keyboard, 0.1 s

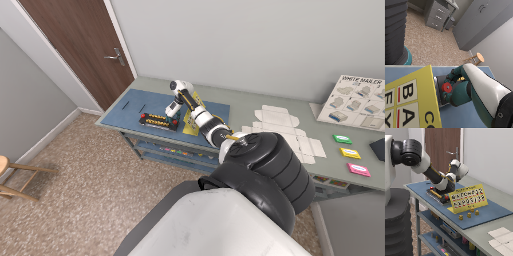R -112 629 524, 1 100 0, -81 1 -59, 20, tips 13 29 124, 24 65 125, 6 63 125, -10 40 62, -21 39 56. Base. Head -46 53. Camera 1548, 0 80 60, 100 0 0

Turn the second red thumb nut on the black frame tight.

> a1 e11 x15 thumb 1 1 0 ring 0 0 -2
